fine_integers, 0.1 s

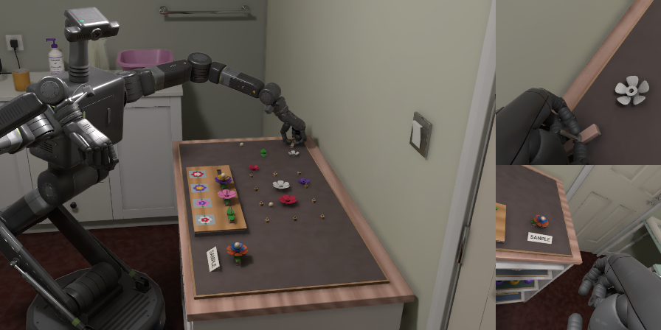R 400 -340 261, 0 0 -100, 100 0 0, 14, tips 17 27 106, 18 67 108, 6 43 74, -10 40 66, -21 39 60. L 555 583 12, 0 0 -100, -98 -22 0, 2, tips 18 -34 106, 19 -58 108, 7 -44 66, -10 -40 59, -21 -40 53. Base. Camera 1296 -1310 893, -40 81 -43, 89 45 2
39977,-34040,26064,-22193,-22208,-42,1375,1693,2657,10593,1762,6723,10768,573,4340,7433,-973,4049,6555,-2139,3872,5952,55483,58321,1185,-24494,19625,16,196,1774,-3385,10597,1894,-5775,10780,664,-4386,6572,-956,-4008,5878,-2130,-4009,5317,0,0,0

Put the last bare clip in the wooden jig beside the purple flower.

39970,-34022,26074,-22184,-22199,-58,1365,1692,2660,10594,1755,6716,10775,570,4345,7447,-975,4052,6570,-2123,3877,6008,55547,58375,2544,-24587,19524,20,0,1786,-3850,10349,1978,-5197,10503,664,-4486,6272,-963,-4086,5740,-2130,-4109,5117,10,-9,1
